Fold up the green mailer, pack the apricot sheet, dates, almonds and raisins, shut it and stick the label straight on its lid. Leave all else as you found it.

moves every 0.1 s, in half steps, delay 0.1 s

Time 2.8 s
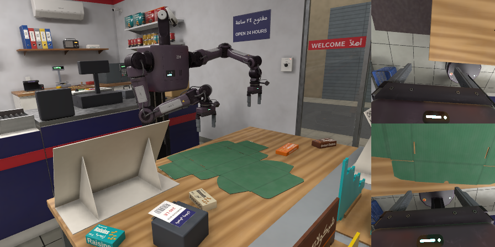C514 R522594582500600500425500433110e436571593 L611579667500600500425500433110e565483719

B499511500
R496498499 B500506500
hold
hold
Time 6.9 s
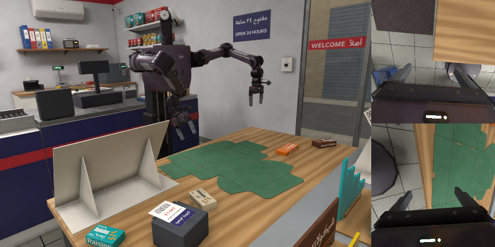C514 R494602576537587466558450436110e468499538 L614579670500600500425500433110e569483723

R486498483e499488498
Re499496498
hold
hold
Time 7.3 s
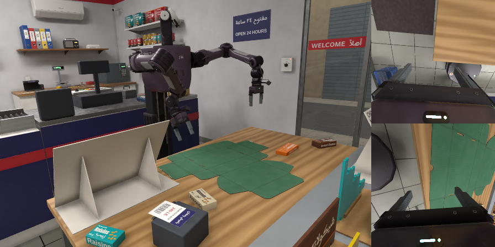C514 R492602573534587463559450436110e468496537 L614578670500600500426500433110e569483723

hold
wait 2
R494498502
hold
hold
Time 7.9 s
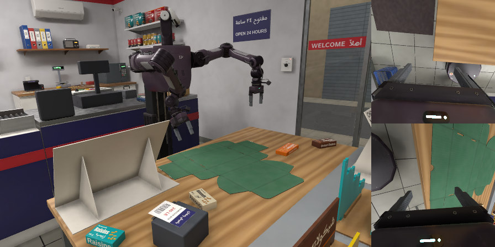C514 R491602573534587463559450436110e468497538 L614579670500600500426500433110e569483723

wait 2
L494500500498500501500
L488504495497500503500
L482508489494500506500
L476514482490500509500e505534503
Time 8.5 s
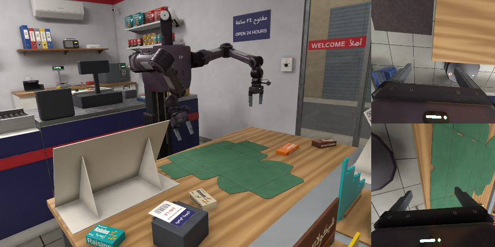C514 R491602573534587463559450436110e468497537 L613579669498600498426497433110e569483723

L471518475489502512500e506544505
L466522466486504515500e508544498
L460524458483504518500e507548496
L452522446479506519500e507552496
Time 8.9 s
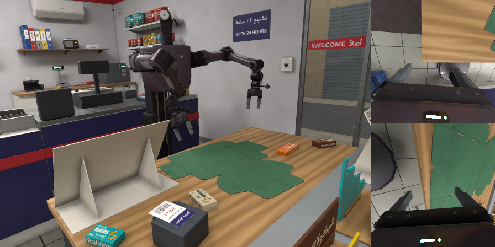C514 R491602573534587463559450436110e468497538 L606585661485598487426480436110e570492723

L446518433477508522500e508560493
L440516422476510522500e512562484
L435512411474514525500e516562472
L428506403472518525500e520562462
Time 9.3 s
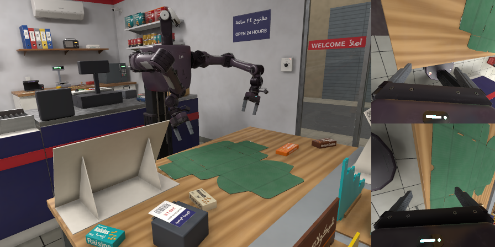C514 R491602573534587463559450436110e468497537 L595589647469591473426459446110e572501721

L423496394470522524500e521562454
L417486388470526524500e524556442
L414474386470528524500e527550431
L410464388471532522500e526540423
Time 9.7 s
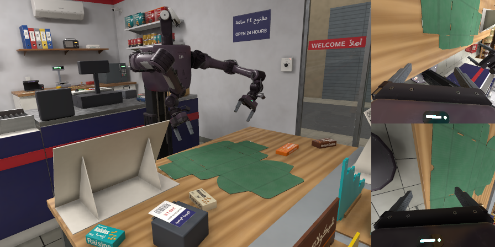C514 R491602573534587463559450436110e468497537 L578587623447576463429436471110e576514712

L405456391473536521500e527528412
L403448398474540518500e528516401
L404444406477542513500e522504397
L404446415480542508500e520492389
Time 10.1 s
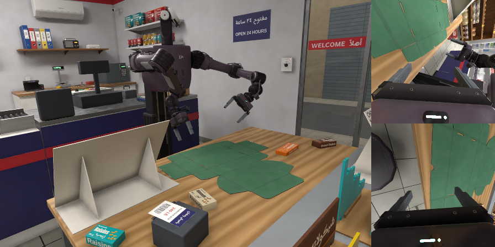C514 R491602573534587463559450436110e468497538 L557577599426559468437423505110e582520693

L407456424484544503500e513480381
L413472431486542496500e506472379
L426492437490538487500e497462384
L440514443493536477500e485456385
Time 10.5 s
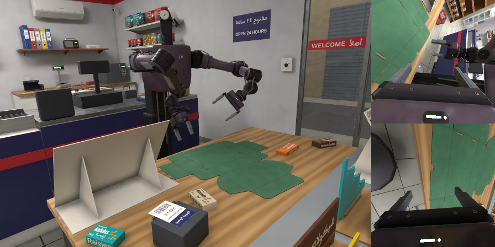C514 R491602573534587463559450436110e468497538 L536570581419557490443426537110e584514662

L457530449493532471500e478454390
L472542452492528467500e473456400
L488544454493526463500e464456404
L500542454492526461500e456458411
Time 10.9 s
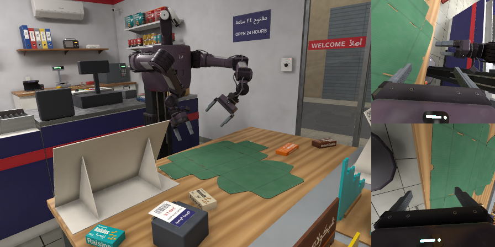C514 R491602573534587463559450436110e468497538 L529579570434575504438443554110e577504640

L511536455489524459500e455456424
L520530458489522459500e454454435
L529520458490520461500e448456441
L533512458491520463500e450466447
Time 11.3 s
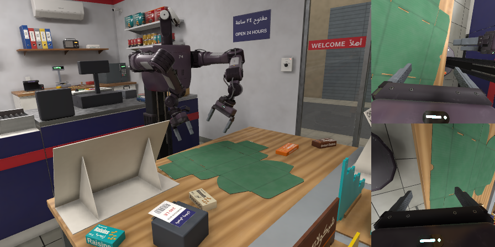C514 R491602573534587463559450436110e468497538 L533586559461592507436467569110e567494625

L536506460491518463500e455470455
L535500464492516467500e455472462
L533492465491516471500e459474469
R499498504 L528490470492514475500e463480474
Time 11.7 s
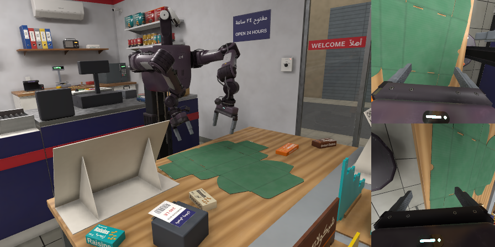C514 R491602573534587463559450436110e468497538 L540586551483598505439486578110e560489619

L526488475493510479500e468484479
L519490479495508483500e474490483
L513492488496506489500e482494489
L507494496498502492500
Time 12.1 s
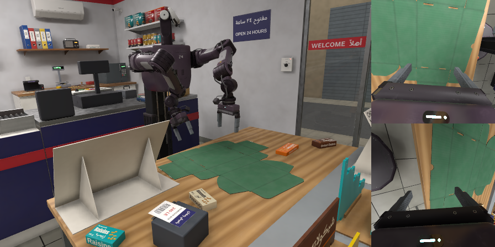C514 R491602573534587463559450436110e468497538 L545584545498600501444498583110e553484614

L502496499
hold
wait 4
L499496504
L498496507
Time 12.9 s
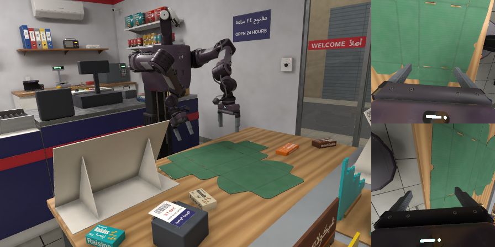C514 R491602573534587464559450436110e468497538 L546584545500600500445500583110e552484614

hold
hold
hold
R499498503500502500460 L501540502500502500460
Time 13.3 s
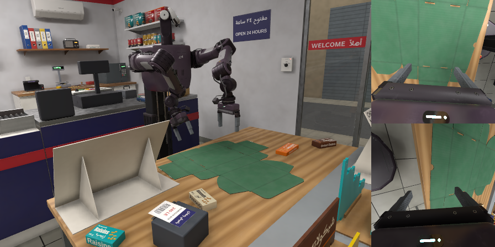C514 R491602573534587463559450436110e468497538 L546583545500600500445500583110e553483614

R499498504500502500460 L500582500
R501500504500500500460 L500598500e489584485
L501594502498500501500e489590491
L501592502e481590491
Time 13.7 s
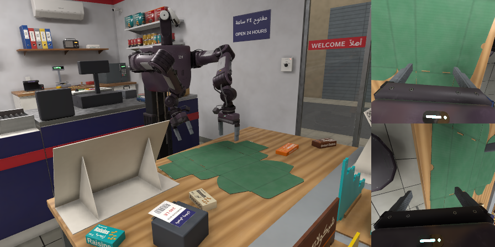C514 R491602573534587464558450435109e468497538 L546601545500600501446499584090e551499612

R497498505498500501460 L501586502e468580491
R497500505500500500472 L497566505
R499496503500500500500 L501532502
L501516502
